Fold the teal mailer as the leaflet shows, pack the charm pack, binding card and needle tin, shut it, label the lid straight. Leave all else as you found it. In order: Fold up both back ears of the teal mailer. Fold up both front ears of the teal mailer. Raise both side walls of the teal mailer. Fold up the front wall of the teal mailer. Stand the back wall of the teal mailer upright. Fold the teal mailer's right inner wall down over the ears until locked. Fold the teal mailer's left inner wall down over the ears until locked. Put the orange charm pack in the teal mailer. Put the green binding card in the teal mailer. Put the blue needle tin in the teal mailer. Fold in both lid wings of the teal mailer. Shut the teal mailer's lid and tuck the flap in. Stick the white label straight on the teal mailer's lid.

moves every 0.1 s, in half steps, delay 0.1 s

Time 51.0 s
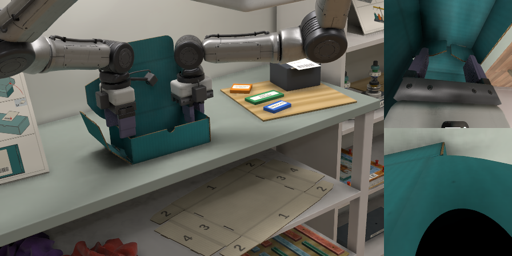C523 R495640598505600503585494553020e574586593 L450633573500600500548500412074e410560507

R511502505518474473500
R509498504518472476514
R507496504519470479500
R507496504518468481508
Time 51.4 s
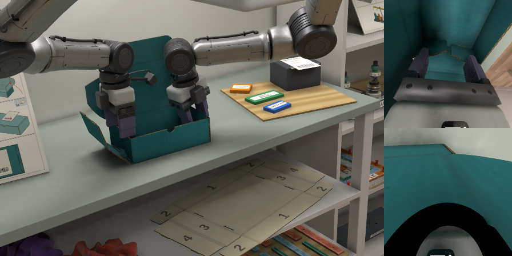C523 R496639600520596519570472566043e568584596 L450633574500600500548500412074e410560507

R506494506517466482500
R504496505514466486507
R504494505515464488500
R501494503514464490508e491484520
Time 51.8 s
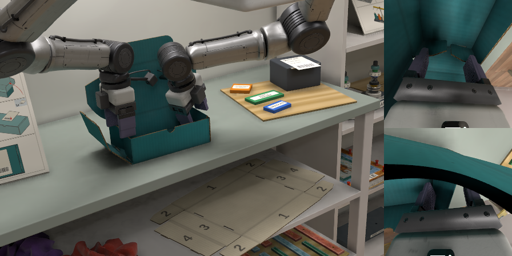C523 R495638601522591536548458577059e564582599 L450633573500600500548500412074e411560507

R502494504514464490500
R501494503513462492507
R499494504511460495500
R499496502508460496500
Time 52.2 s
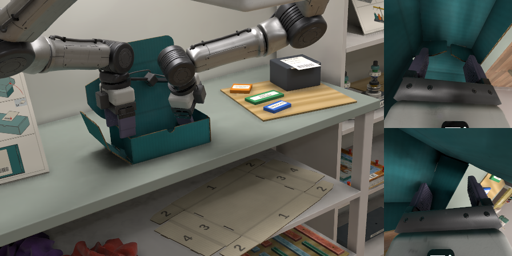C523 R493636601514586550524448582075e563579603 L450633573500600500548500412074e411560507

R499496502507460497500
R501498503502462497500
R501502503498466496500
R502508497496472495500 L503516495
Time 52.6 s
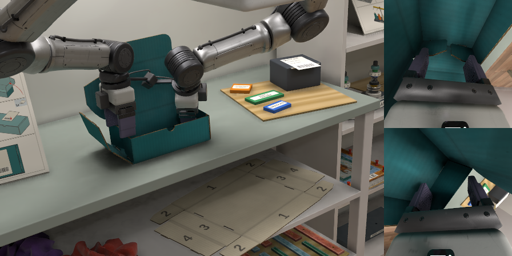C523 R492635602501584555504445584076e565576606 L450633574500600500549500413074e411560507

R504512493495478497500
R506512492492478494500
R506508492488474492500e508484520
R505506489487472491500
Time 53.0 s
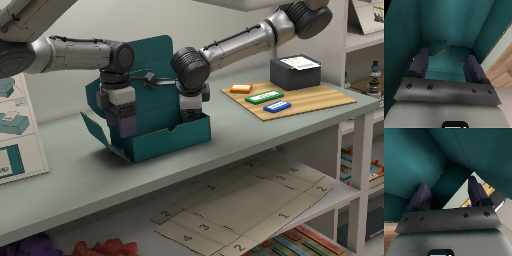C523 R492636603493584553495446584076e568575609 L451633574500600500549500413074e411560507

R506508484485472490500
R508512481484476487500
R509516479486482486500
R508522477
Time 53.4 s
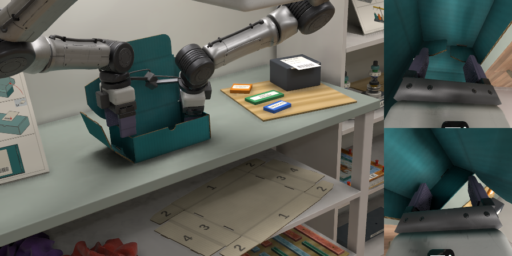C523 R491636603487586550490449585077e570574610 L451633574500600500549500413074e411560507

R508524477487486484500
R507524476487488484500
R507524476487492484500
R507524476488494485500
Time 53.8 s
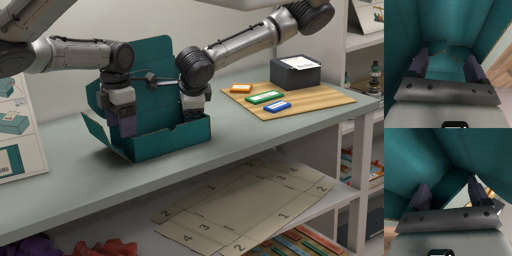C523 R491637603489585551490448585077e569574610 L451633574500600500548500413074e411560507

R507524476487494487500
hold
hold
R508524484482494491500 L500502493
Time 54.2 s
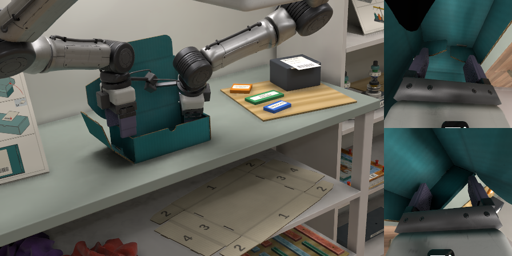C523 R491637603490585552490448585077e568574609 L451633574500600500548500413074e410560507

R509522489479496491500 L500488493498500499483
R509522489478496490500 L503464495498492496500
R509522489476496489500 L507446500497484491500e484478502
R509518489467496488500 L509450501496476485500
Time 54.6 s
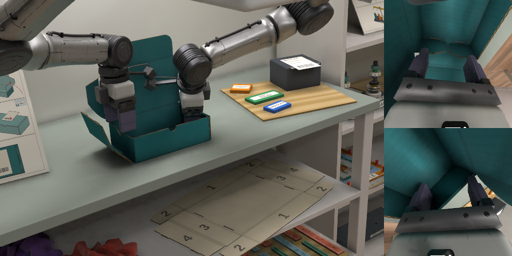C523 R491636603491589546489454588076e569574610 L451626574503600499553498415074e408558507

R508510488456496487500 L508462498495470482500
R507506490457498488503 L508468498495468482500
R506506492465498491500 L507468500495468482500
R506508492476500493500 L504468498495468479500
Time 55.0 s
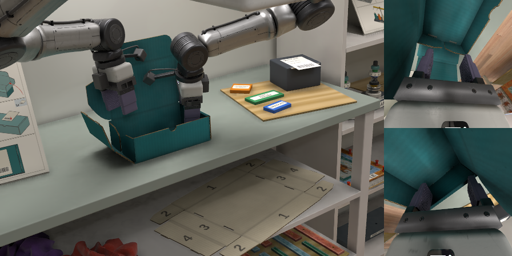C523 R492634602496597525485475596079e570571613 L453618574516599498570487430057e407556504

L501470496495468479500
L496472495493466481500
L493474493495468482500
R504514498494500498500 L486480488496468481500
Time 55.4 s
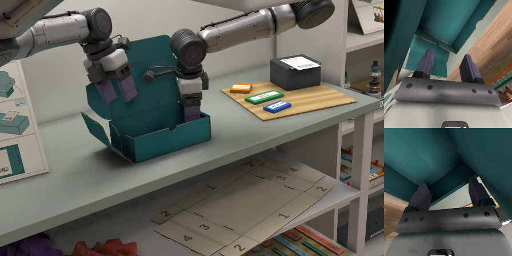C523 R492634602497598522485478596079e570571613 L452612573531595500582474449057e405556499

L480488484496468481500
L477496484493468481500
L477500484493468481500
L477504484496468481500
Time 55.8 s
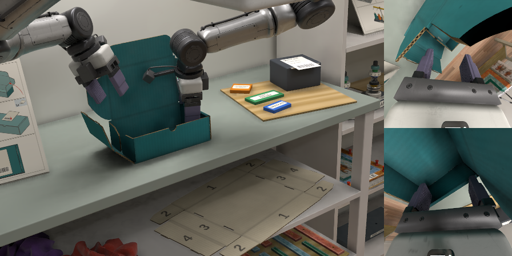C523 R492634602496598522485478596079e570571613 L447610570543590505587460471057e403555491

L475506483496466481500
L477508484495466482500
L477508484495468482500
L476506486496468481500
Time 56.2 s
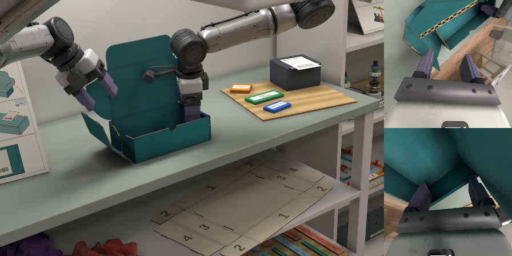C523 R492634602496598522485478596079e570571613 L442611567553584514585447494057e402555482

L477506484496468481500
L477508484493468481500
L476508486493468481500
L476506486495468482500
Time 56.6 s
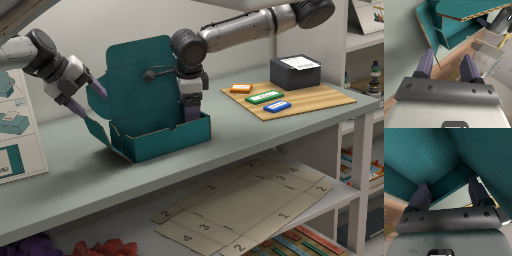C523 R492634602496598522485478596079e570571613 L437613564560576525575436516057e403555474

L474506485496468481500e499492466
L474508485496468481500
L476506486495470482500
L487504491497480491500
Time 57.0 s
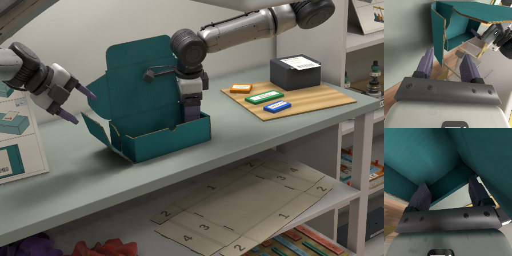C523 R492634602496598522485478596079e570571613 L431614561562569537560427535057e403554467

hold
hold
hold
L491536492
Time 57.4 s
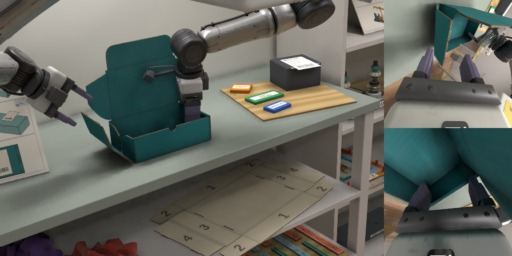C523 R492634602496598522485478596079e570571613 L431614561562568539558427537057e403554466

L486572486
L495586489
L509578501
L536552522500498500500
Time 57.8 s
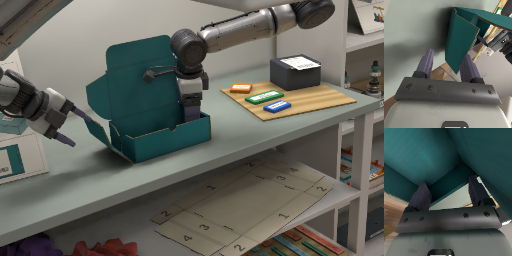C523 R492634602496598522485478596079e570571613 L430630560562568539558427536057e408561469

L562526537
L574506547
L575500546499500502500e511516541
L564502538494500508500e503506543
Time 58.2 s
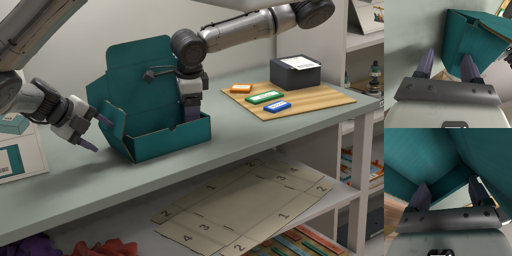C523 R492634602496598522485478596079e570571613 L444633569562568539557427537057e411567477

L550506529489500517492
L537512520484500523500
L531514518481500528500
L523514513479502532500
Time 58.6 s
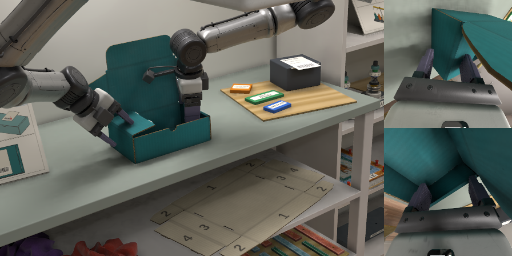C523 R492634602496598522485478596079e570571613 L452635574550581531568441544055e411567486

L511514505477500535500
L504514501477500535492
L503514499477500535500
L499512497479500534492
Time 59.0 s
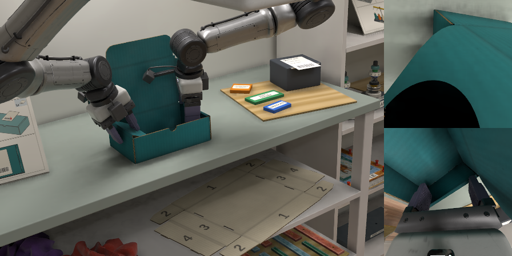C523 R492634602496598522485478596079e570571613 L453637575527595517579468551041e413567495

L498512496478500533500
L499512497478500533492
L496514495479500532500
L496512495488500518492
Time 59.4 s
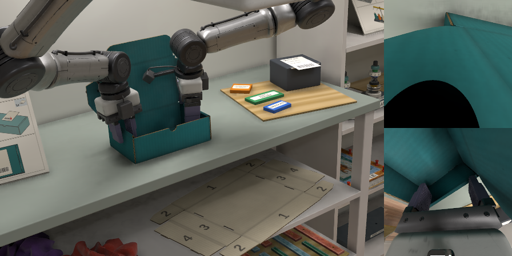C523 R492634602496598522485478596079e570571613 L452639574503600502584497554026e416568504

L494512494
L494512494500500500492
L493512493
hold
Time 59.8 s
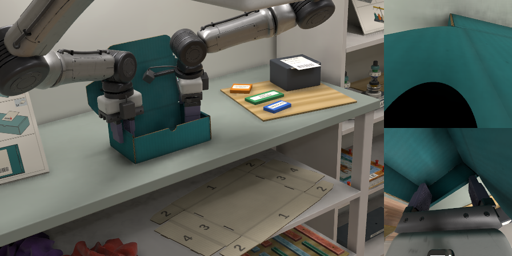C523 R492634602496598522485478596079e570571613 L452639574500600500584500554019e416567505

hold
L494514494500500500492
hold
hold
